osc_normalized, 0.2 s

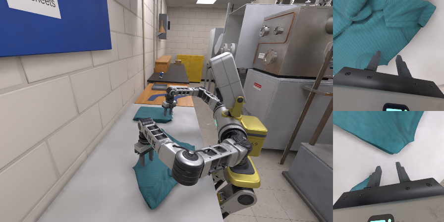R 444 -356 958, 10 -10 -99, -72 -69 0, 41. L 452 218 957, 0 0 -100, 52 86 0, 44. Base. Camera 268 790 1501, 15 -90 -41, -98 -18 4

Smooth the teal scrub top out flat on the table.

[0.000, 0.000, 0.000, 0.000, 0.000, 0.000, 0.26, 0.014, -0.106, -0.001, 0.000, -0.001, 0.153, 0.21, 0.000, 0.000, 0.000]
